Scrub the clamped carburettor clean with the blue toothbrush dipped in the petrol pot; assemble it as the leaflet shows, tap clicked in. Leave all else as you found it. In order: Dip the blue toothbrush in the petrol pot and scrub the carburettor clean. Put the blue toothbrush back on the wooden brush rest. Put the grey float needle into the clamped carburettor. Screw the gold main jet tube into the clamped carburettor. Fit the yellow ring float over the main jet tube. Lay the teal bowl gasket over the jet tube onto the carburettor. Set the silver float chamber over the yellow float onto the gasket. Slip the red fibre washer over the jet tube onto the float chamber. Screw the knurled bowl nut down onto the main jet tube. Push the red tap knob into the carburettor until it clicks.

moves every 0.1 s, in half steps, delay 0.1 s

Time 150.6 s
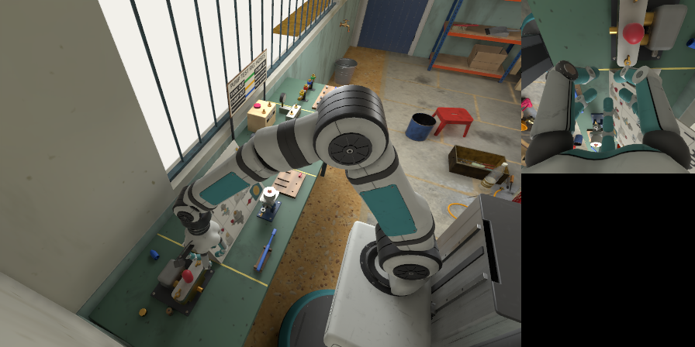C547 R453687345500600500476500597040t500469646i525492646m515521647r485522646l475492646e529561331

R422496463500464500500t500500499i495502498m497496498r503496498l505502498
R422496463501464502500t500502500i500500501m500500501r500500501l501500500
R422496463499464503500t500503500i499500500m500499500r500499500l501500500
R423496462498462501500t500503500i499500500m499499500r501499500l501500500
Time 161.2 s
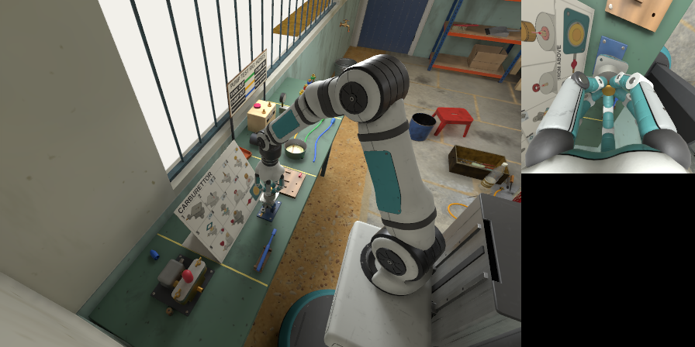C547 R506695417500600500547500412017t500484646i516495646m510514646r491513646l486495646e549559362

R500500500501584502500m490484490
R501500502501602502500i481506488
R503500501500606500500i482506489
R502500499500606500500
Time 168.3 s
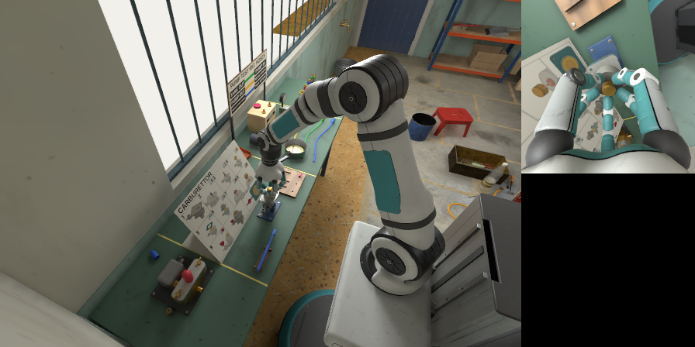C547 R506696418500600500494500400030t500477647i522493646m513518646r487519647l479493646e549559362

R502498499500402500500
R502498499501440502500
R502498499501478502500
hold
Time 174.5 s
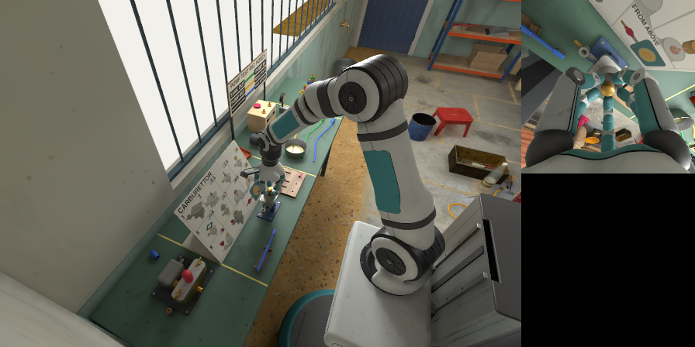C547 R506696418500600500539500592031t500477646i522493647m513519646r486519647l478493647e549559362

R502498499500394500500
R503498498500394500500
R502498499500396500500
R503498501500396500500
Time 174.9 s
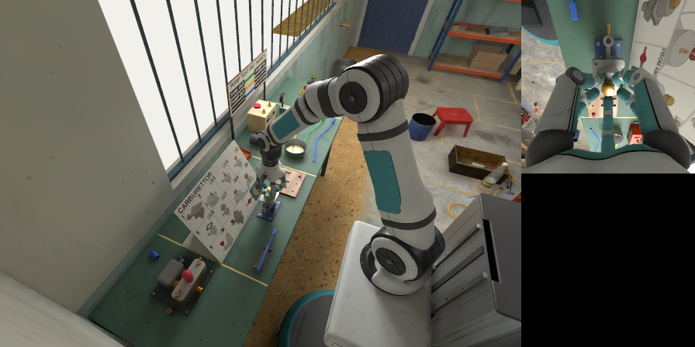C547 R506696417500600500461500592031t500477646i522493647m513519646r486519647l478493647e549559362

R502498499500396500500
R502498499500396500500
R502498499500394500500
R502498499500394500500
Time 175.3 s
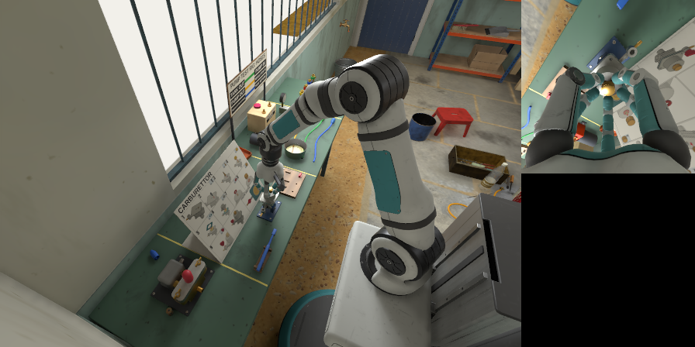C547 R506696418500600500407500537031t500477646i522493647m513519646r486519647l478493647e549559362

R502498499500396500500
R502498499500396500500
R502500499500396500500
R502500499500396500500
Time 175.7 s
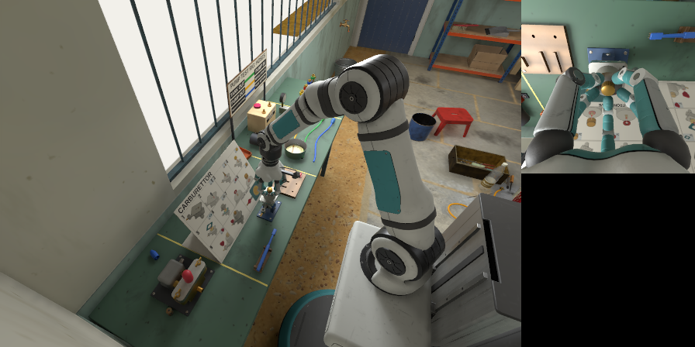C547 R506696417500600500409500459031t500477646i522493647m513519646r486519647l478493647e549559362

R502498499500396500500
R502498499500394500500
R502498499500394500500
R502498499500396500500
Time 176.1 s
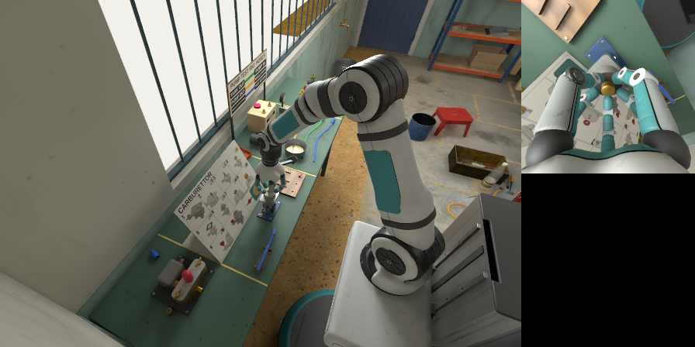C547 R506696417500600500465500406031t500477646i522493647m513519646r486519647l478493647e549559362

R502498499501396502500
R503498501501396502500
R503498501500402500500
R502498499500440500500
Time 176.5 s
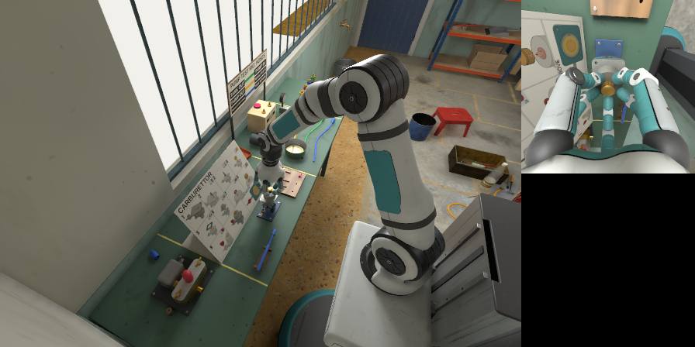C547 R506696418500600500540500409031t500477646i522493647m513519646r486519647l478493647e549559362

R502500499500480500500
R502498499
R502498499500500500500
Rt500501500i498501500m499499500r501498500l502501500
Rt500505500i495502500m497496500r503496500l505502500
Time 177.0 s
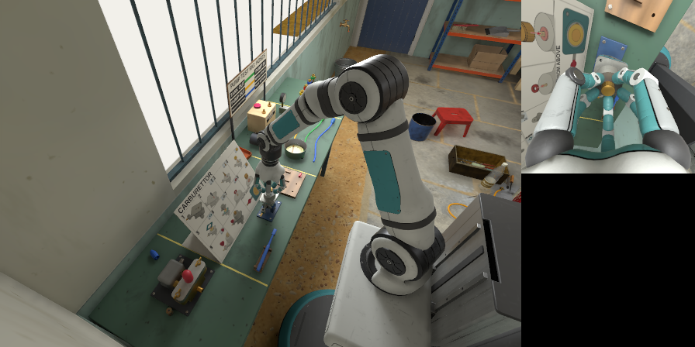C547 R506696418500600500549500413030t500477646i522493647m513519646r486519647l479493647e549559362

Ri495502500r503496500
R502498499500502500500t500505500i494502500m497496500r503496500l505502500
Rt500505500i494502500m497496500r503496500l505502500
Rt500505500i494502500m497496500r503496500l505502500
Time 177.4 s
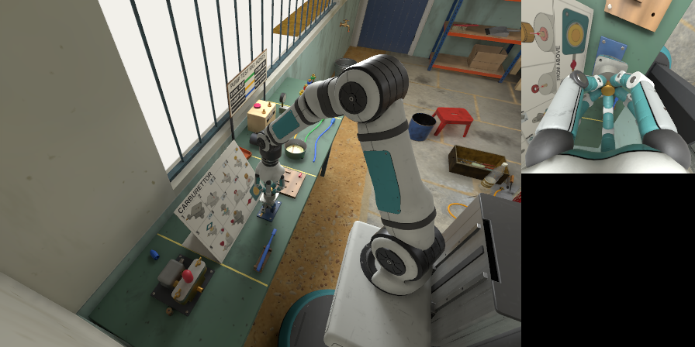C547 R506696418500600500548500412020t500483647i517495647m510515647r490514647l483494647e549559362

R502498499500508500500t500499500i499500499m500500499l501500499
R502500499500546500500t500504497i492503495m495493496r505493496l508503495
R502500499500584500500t500510494i485505490m491488491r508488491l515505490
R502500499500602500500t500514492i480507488m488484489r511485488l519506488
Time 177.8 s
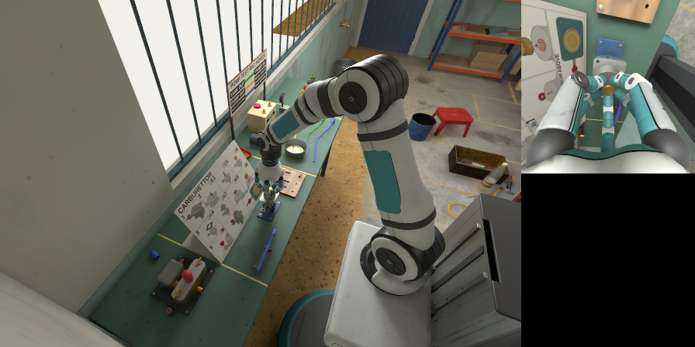C547 R506696417500600500517500401017t500483646i515495647m510513647r491513647l485495647e549559362

R503498501500604500500t500513493m489485489
R502498499500604500500r510486489
R502498499500604500500r510485489
R502496499500604500500i482505489
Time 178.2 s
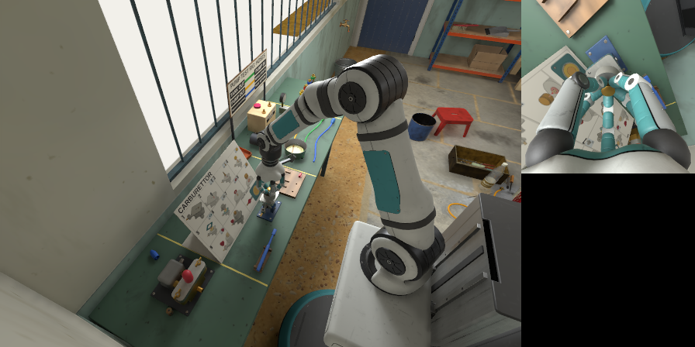C547 R506696417500600500442500419016t500484646i515496647m510513646r491513646l485494646e549559362

R502498499500606500500
R502498499502606499500
R502496499502604499500
R502498499500604500500
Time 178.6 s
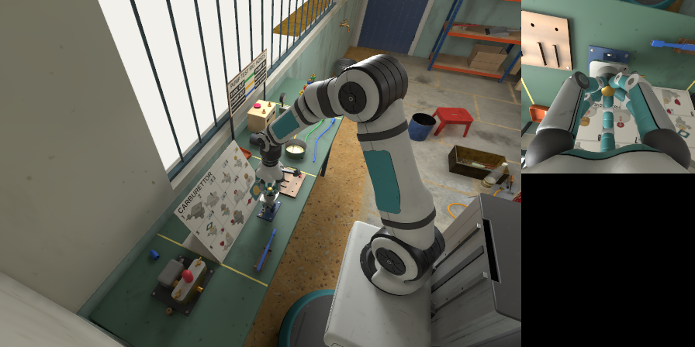C547 R506696417501600500401501485016t500484646i515495647m510513646r491513646l485494646e549559362

R502498499500604500500l517507490
R502498499500604500500
R502498499501606502500
R502498499501606502500
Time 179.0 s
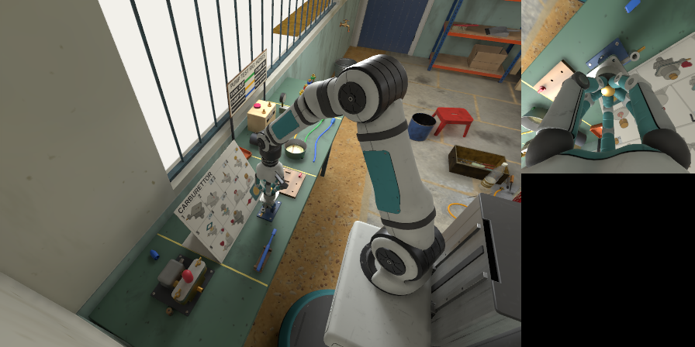C547 R506696417500600500420500560016t500484646i515495647m510513646r491513646l485495646e549559362

R502498499500604500500
R502498499500604500500
R502498499500604500500
R502498499500604500500
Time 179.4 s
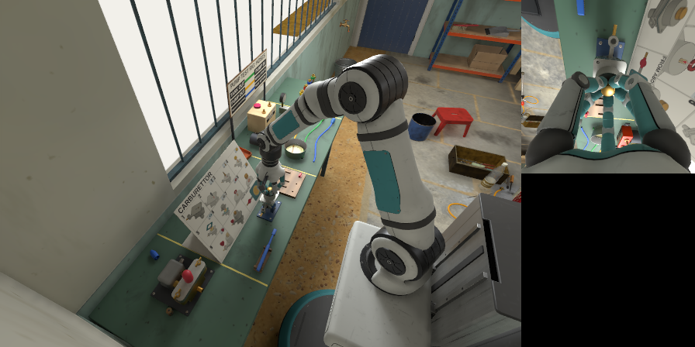C547 R506696417500600500486500599016t500484646i515495647m510513646r491513646l485495646e549559362

R502498499500604500500
R502498499500606500500
R502498499500606500500
R502498499501604502500
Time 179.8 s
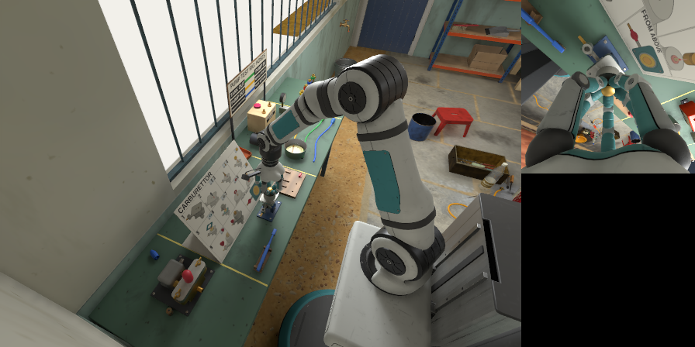C547 R506696417500600500561500579016t500484646i515495647m510513646r491513646l485495646e549559362

R502498499501604502500
R502498499500604500500
R502498499500604500500
R502498499500604500500
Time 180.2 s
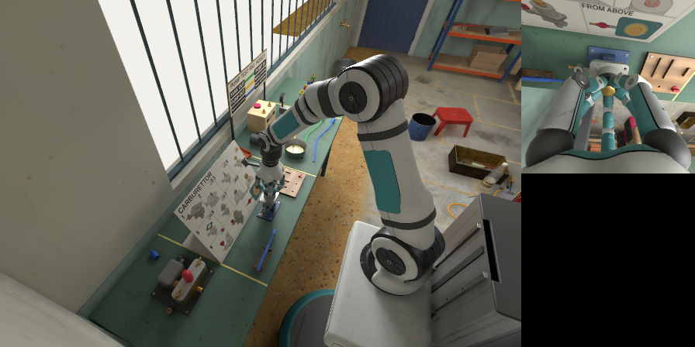C547 R506696417500600500599500512016t500484646i515495647m510513646r491513646l485495646e549559362

R502498499500606500500
R502498499500606500500i481505489m489486490l517508490
R502498499500598500500
R502498499500560500500
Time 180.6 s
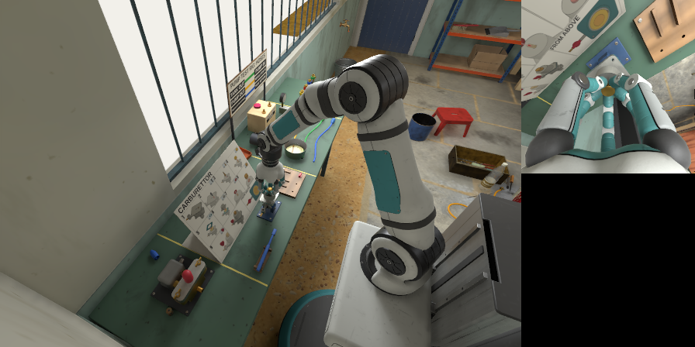C547 R506696417500600500579500439016t500484646i515495647m510513646r491513646l485495647e549559362

R502498499500520500500
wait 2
Rt500506497i490502495m494493495r505492495l509504495
Rt500499500i499500500m500499500r500499500l501500500
Ri501500500m500501500r500501500l499500500
R502498499500498500500
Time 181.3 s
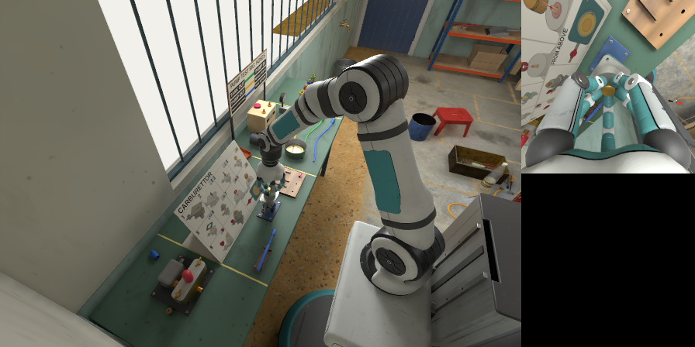C547 R506696417500600500574500432019t500483646i516495648m511514647r490514647l484494647e549559362

Rt500500499i500500499m500500499r500500499l499500499
R502500499500492500500t500499499i501500499m501501499r499501499
R502498499500456500500t500495499i505498499m503504499r497504499l495499499
R502498499500416500500t500494501i507497500m504505500r496505500l494498500
